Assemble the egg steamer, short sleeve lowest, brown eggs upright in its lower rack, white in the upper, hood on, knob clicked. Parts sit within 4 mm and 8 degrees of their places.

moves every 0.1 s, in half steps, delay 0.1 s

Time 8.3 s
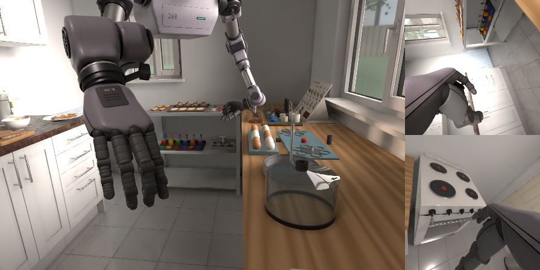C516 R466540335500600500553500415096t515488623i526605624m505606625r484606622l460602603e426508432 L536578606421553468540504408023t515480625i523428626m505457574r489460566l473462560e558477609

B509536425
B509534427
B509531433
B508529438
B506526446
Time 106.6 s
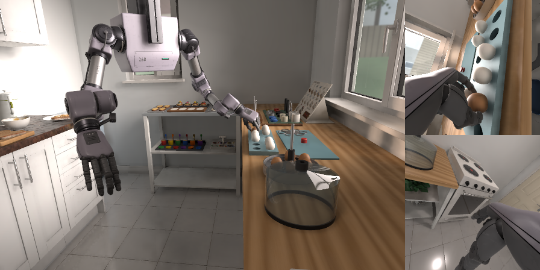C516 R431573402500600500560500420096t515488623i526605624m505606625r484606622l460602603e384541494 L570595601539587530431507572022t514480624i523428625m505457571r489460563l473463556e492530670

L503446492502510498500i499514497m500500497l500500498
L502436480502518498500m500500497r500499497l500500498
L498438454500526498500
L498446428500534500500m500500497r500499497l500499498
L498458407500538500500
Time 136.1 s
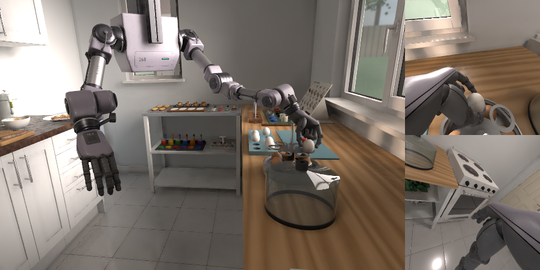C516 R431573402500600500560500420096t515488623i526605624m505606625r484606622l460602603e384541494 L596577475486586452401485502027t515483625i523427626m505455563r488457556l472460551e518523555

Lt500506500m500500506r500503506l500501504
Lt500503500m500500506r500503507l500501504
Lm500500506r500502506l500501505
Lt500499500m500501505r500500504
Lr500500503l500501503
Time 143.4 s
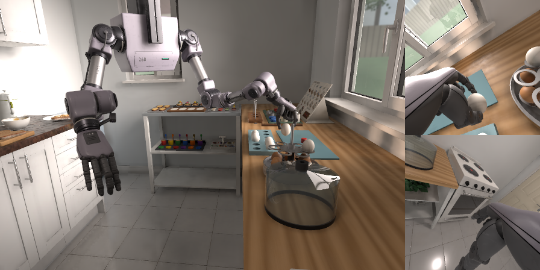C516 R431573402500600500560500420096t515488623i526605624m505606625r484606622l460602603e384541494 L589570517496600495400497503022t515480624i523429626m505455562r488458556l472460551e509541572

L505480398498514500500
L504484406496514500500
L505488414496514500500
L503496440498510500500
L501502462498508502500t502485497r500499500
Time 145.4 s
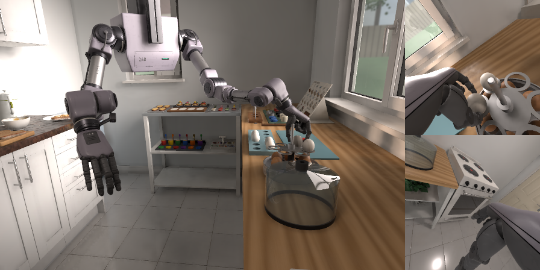C516 R431573402500600500560500420096t515488623i526605624m505606625r484606622l460602603e384541494 L590576489496600493402497518025t514482624i523427626m505455562r488457556l472460551e512529556

Lt500503500i500497500
Lt501507500i501493500m500501503r500501503l500501502
Lm500501507r500501505l500501504
Lt501503500m500501509r500501505l500501504
Li500499500r500501505l500501505
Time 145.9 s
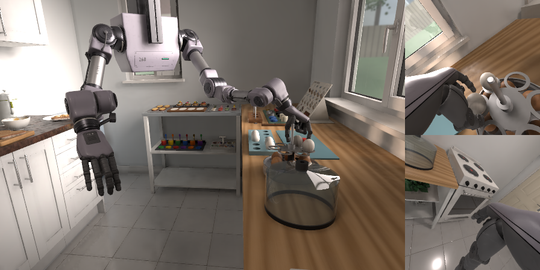C516 R431573402500600500560500420096t515488623i526605624m505606625r484606622l460602603e384541494 L590577489496600493402497518034t515488624i523420626m505457569r488458560l473461554e512529556

Lt500499500m500500505r500501504l500501504
Lr500502504l500501504
hold
hold
L500486500
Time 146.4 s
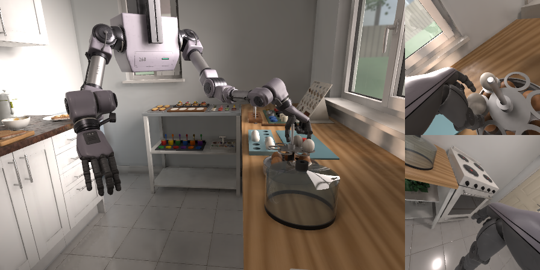C516 R431573402500600500560500420096t515488623i526605624m505606625r484606622l460602603e384541494 L590576489496600493402497518034t515487624i523420626m505457574r489460566l473463560e512529556

L500470502
L500460504502502500500
L499464512502506500500
L497472536504510498500
L493486564506514497500
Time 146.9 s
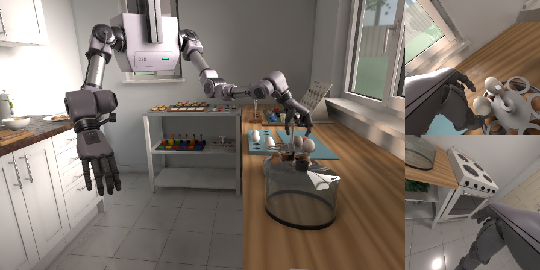C516 R431573402500600500560500420096t515488623i526605624m505606625r484606622l460602603e384541494 L590568492496600495402497521034t515487624i523420626m505457574r489460566l473463560e511531558

L487500585508518497500
L482508597508520497500
L475514600508522497500
L472518598508522497500
L468522596508520497500
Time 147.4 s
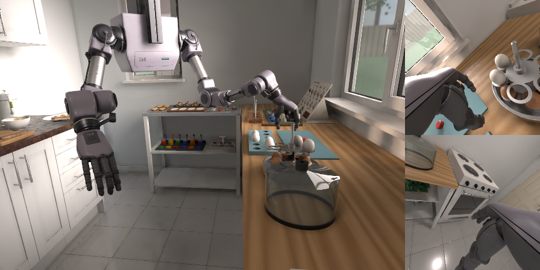C516 R431573402500600500560500420096t515488623i526605624m505606625r484606622l460602603e384541494 L585570517500600502408499539034t515487624i523420626m505457574r489460566l473463560e506546578

L466522595506520495500
L464524595506520495500
L462526595506520497500
L462526593506520497500
L462526593506518495500
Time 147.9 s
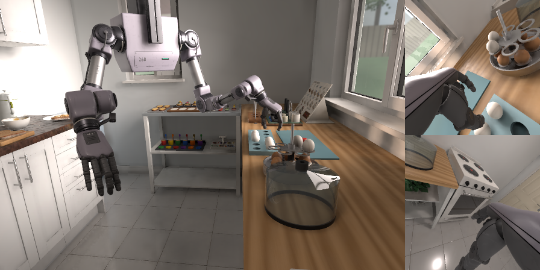C516 R431573402500600500560500420096t515488623i526605624m505606625r484606622l460602603e384541494 L575576542506600507416501555034t515487624i523420626m505457574r489460566l473463560e499554607

L462526593504518494500
L464526593504518496500
L468526590504518496500
L473526578504516496500
L481524555502514496500
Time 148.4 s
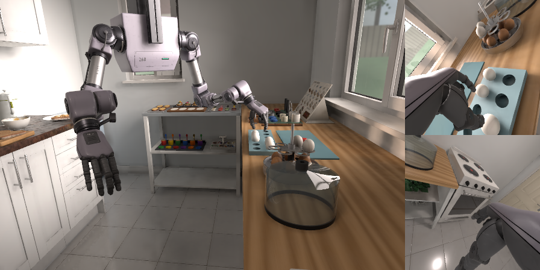C516 R431573402500600500560500420096t515488623i526605624m505606625r484606622l460602603e384541494 L567583565512599510426502567034t515487624i523420626m505457574r489460566l473463560e495549641

L489520533502510498500
L497512514
L500506504500502500500
hold
hold
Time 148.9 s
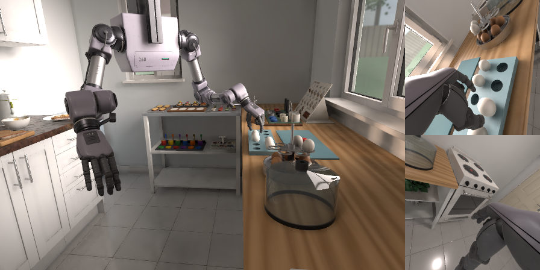C516 R431573402500600500560500420096t515488623i526605624m505606625r484606622l460602603e384541494 L565586570514599510430502571034t515487624i523420626m505457574r489460566l473463560e495546649

L500510500
L500520500
L498532498
L498538498t500499500i500502500
L498536500t500495500i500505500
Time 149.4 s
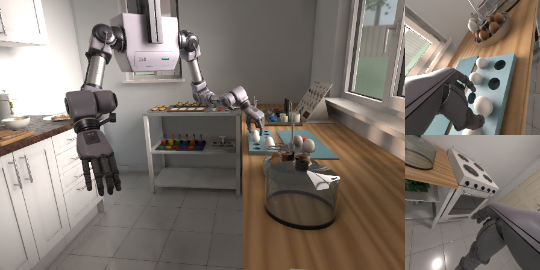C516 R431573402500600500560500420096t515488623i526605624m505606625r484606622l460602603e384541494 L565592569513599510430502571033t515487624i523420626m505457574r489460566l473463560e492547646

L500526500t500492500i499508500
Lt500489500i499510500
Lt500496500i500505500
L500500500t500501500i500501500
Lt501495499i500506499m500500499l500500499
L500498500t501488498i499511497m500500497r500500497l500500497
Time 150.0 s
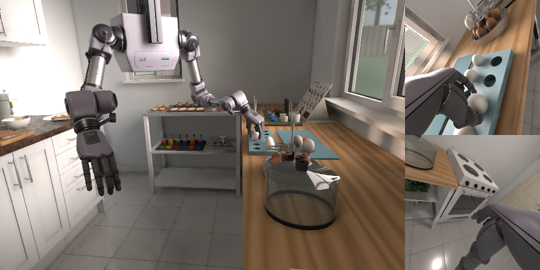C516 R431573402500600500560500420096t515488623i526605624m505606625r484606622l460602603e384541494 L565595569514599510430502571024t515482625i523428626m505457574r489460566l473463559e491548645

L500486500t501485497i499514496
L500468498m500500497r500500497l500500497
L499448494500508500500t502484497i499514496m500500497r500500497l500500498
L497436484500516500500m500500497l500500498
L491438461502522500500t503485497m500500497r500500497l500500498
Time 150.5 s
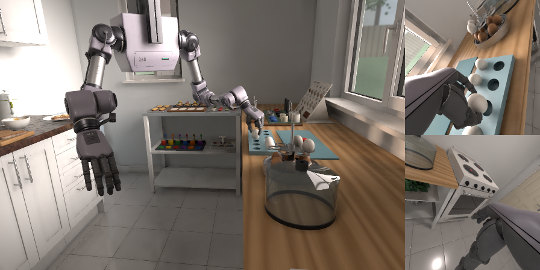C516 R431573402500600500560500420096t515488623i526605624m505606625r484606622l460602603e384541494 L565586568514599510434502575022t514480624i523430625m505457569r489460561l473463555e495546648

L485444437502526502500m500500497r500499497l500499498
L479452414502526504500
L482456404502526502500m500500497r500499498l500499498
L486462400502524502500
L491464399500522502500
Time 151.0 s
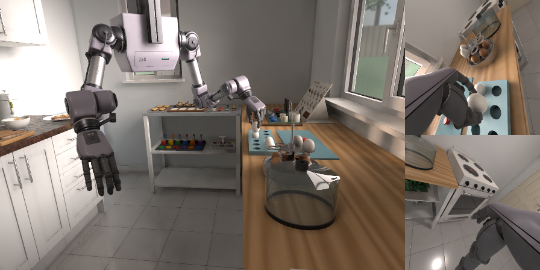C516 R431573402500600500560500420096t515488623i526605624m505606625r484606622l460602603e384541494 L561573547515599508452500588022t514480624i523430625m505457564r488459557l473461552e494554622

L497464397500518500500t503485497m500499499r500499499l500499499
L499466398502518500500
L501468396502518500500
L505468394502516498500
L509470394502514498500
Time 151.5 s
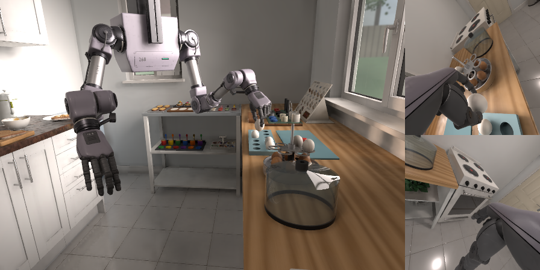C516 R431573402500600500560500420096t515488623i526605624m505606625r484606622l460602603e384541494 L561565520516598507467499594023t514480624i523430625m505456563r488458556l472460551e494552588

L511474397500514498500
L515480399500514498500
L515484397500514498500
L517486395500514498500
L521490395500512496500
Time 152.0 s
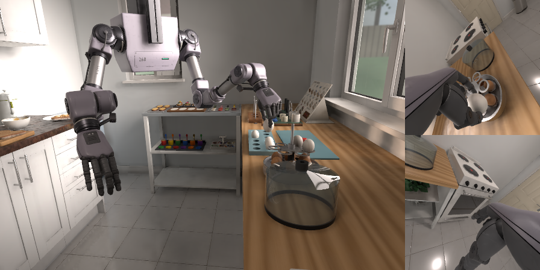C516 R431573402500600500560500420096t515488623i526605624m505606625r484606622l460602603e384541494 L564560492518598506479498598023t514480624i523430625m505456563r488458556l472460551e499541564

L523500396500512496500
L523508400500512496500
L524520408500512496500
L521528423500510498500
L514532453500506498500
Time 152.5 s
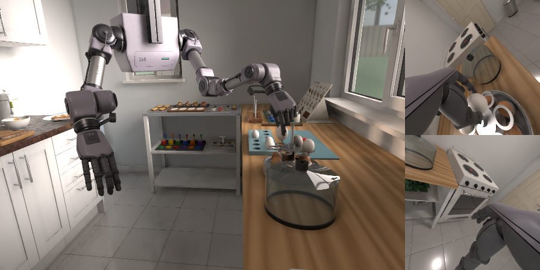C516 R431573402500600500560500420096t515488623i526605624m505606625r484606622l460602603e384541494 L570562467521598506490496599023t514480624i523430625m505456563r488458556l472460551e507523548

L508530477
L503522492498502498500
hold
hold
hold
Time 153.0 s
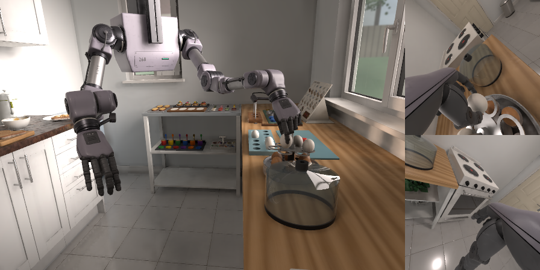C516 R431573402500600500560500420096t515488623i526605624m505606625r484606622l460602603e384541494 L571566464523597505492496600023t514480624i523430625m505456563r488458556l472460551e508521547

L500516500
L500530502
L500538504
L500536502
L500528500t504485497i499515496m500499499r500499499l500499499
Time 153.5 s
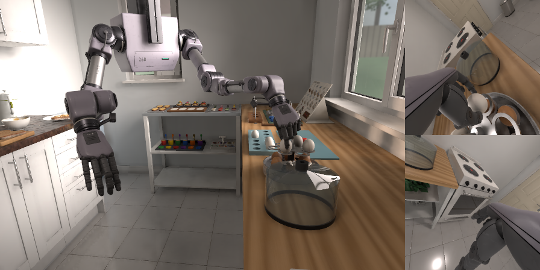C516 R431573402500600500560500420096t515488623i526605624m505606625r484606622l460602603e384541494 L571574465522597505492496600023t514480624i523429625m505456563r488458556l472460551e509521547

L500520500t503489498i499511497
L500514500t501496499i500504499m500501500r500500501l500500501
Lt499500500i500499500m500501501r500501501l500501501
Lt499501500
hold
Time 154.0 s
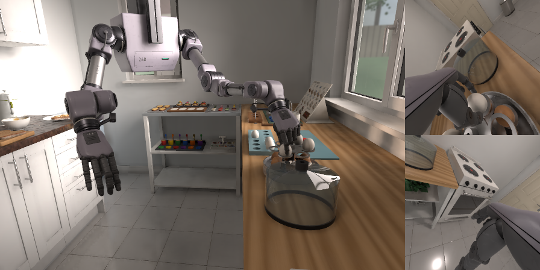C516 R431573402500600500560500420096t515488623i526605624m505606625r484606622l460602603e384541494 L571576464523597505492497600025t514482624i523428625m505456563r488458557l472460552e509521547

Lt500501500i500499500
Lt500503500i500497500
Lt500506500i500493500m500500503r500501502l500501502
Lt501506500m500500506r500501505l500501504
Lt501502500m500501507r500502506l500501505
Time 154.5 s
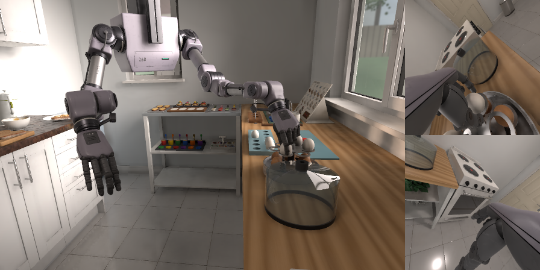C516 R431573402500600500560500420096t515488623i526605624m505606625r484606622l460602603e384541494 L571577465522597505492496600033t514487624i523421625m505456567r488459559l473461554e509521547

Li500499500m500500506r500501506l500501505
Lm500500505r500500504l500501504
Lr500500503
hold
Lr500500501
L500498500
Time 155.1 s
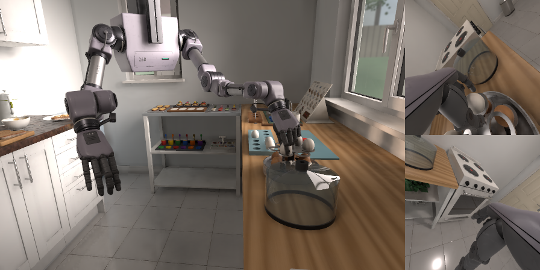C516 R431573402500600500560500420096t515488623i526605624m505606625r484606622l460602603e384541494 L571577465523597505492497600034t515487624i523421625m505456574r489460566l473463559e509521547

L500486500
L500470502
L498452504500504502500
L493440509500510504500
L488440523499514506500
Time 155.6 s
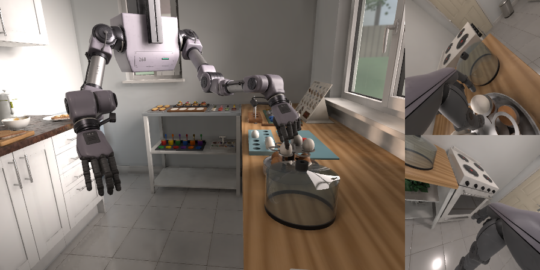C516 R431573402500600500560500420096t515488623i526605624m505606625r484606622l460602603e384541494 L570567465522598504495497600034t515487624i523421625m505456574r489460566l473463559e508522548

L480456540499520508500
L474474568501524512500
L474486588501526514500
L481500603501528514500
L491510604503526512500
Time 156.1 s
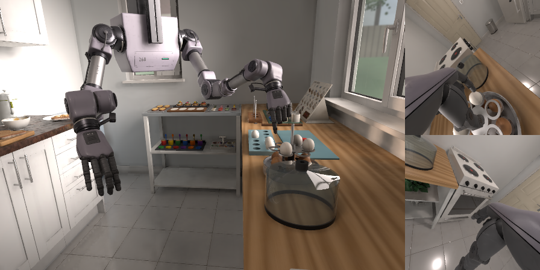C516 R431573402500600500560500420096t515488623i526605624m505606625r484606622l460602603e384541494 L564560483513599500516498599034t515487624i523421625m505456574r489460566l473463559e509533560

L501518606503524510500
L507520605503522510500
L513524605503520510500
L519524604501518508500
L525526605501518506500
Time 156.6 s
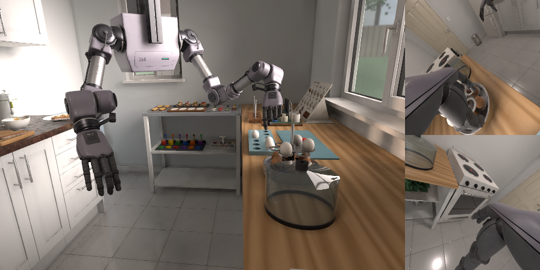C516 R431573402500600500560500420096t515488623i526605624m505606625r484606622l460602603e384541494 L566565510506600499535498594034t515487624i523421625m505456574r489460566l473463559e519542584

L528528601501516506500
L530530599501514506500
L532532599500514504500
L532536595500514504500
L531542589500514504500
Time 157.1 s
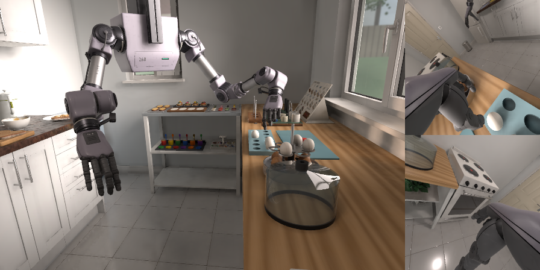C516 R431573402500600500560500420096t515488623i526605624m505606625r484606622l460602603e384541494 L574574538502600499549500587034t515487624i523421625m505456574r489460566l473463559e530539611

L529550581502514504500
L524552568502514502500
L515546541500512502500
L506538521500508502500
L502522504
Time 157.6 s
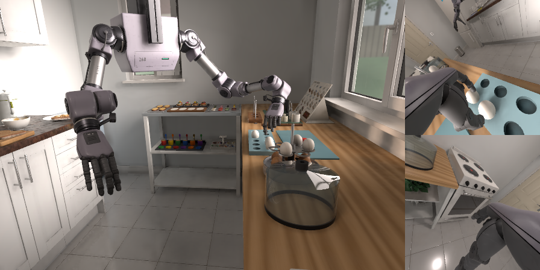C516 R431573402500600500560500420096t515488623i526605624m505606625r484606622l460602603e384541494 L578585550500600499557501582034t515487624i523421625m505456574r489460566l473463559e533536619

hold
hold
hold
L500510500
L498520500
L498532502
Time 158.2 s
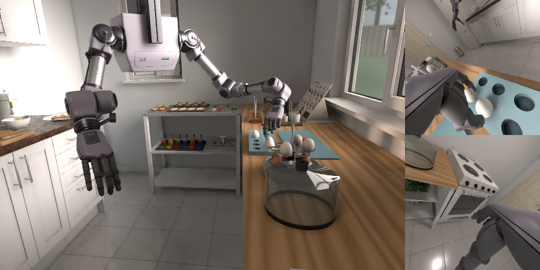C516 R431573402500600500560500420096t515488623i526605624m505606625r484606622l460602603e384541494 L578588550500600500557500582034t515487624i523421625m505456574r489460566l473463559e532537618

L498538502t500498500i500502500
L500534500502500500500t500495500i500505500
L500524500t500491500i499508500
L500512500t500489500i499510500
Lt500498500i500503500
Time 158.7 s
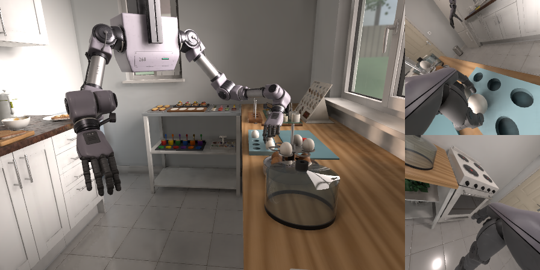C516 R431573402500600500560500420096t515488623i526605624m505606625r484606622l460602603e384541494 L578595550500600500557500582025t515482624i523427625m505456574r489460566l473463559e530539615

L500502500t501494499i500505499m500500498r500500498l500500498
Lt501489498i499511497m500500497r500500497
L500498498t501488498m500500497r500500497l500500497
L500484498t501485498i499514497m500500497r500500497
L500468498t502485497m500500497r500500497l500500498
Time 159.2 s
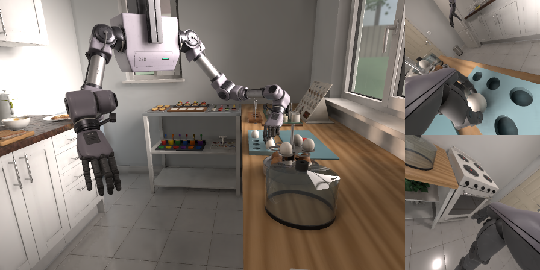C516 R431573402500600500560500420096t515488623i526605624m505606625r484606622l460602603e384541494 L578595551500600501557500582023t514480624i523429625m505456571r489460563l473463557e531538616

L499448494498500500500m500500497r500500497l500500498
L493436483498498498500m500500497r500500497l500500498
L483436458498494496500
L474444434497492494500m500500497r500499497l500499498
L465452415495492494500
